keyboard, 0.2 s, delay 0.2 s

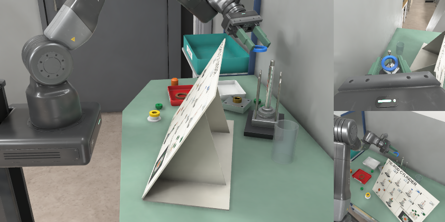R 261 286 1025, 40 50 -77, -88 -1 -47, 47. Base. Camera 531, -1 44 90, 100 2 0

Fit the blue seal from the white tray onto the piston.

> d3 s6 x10
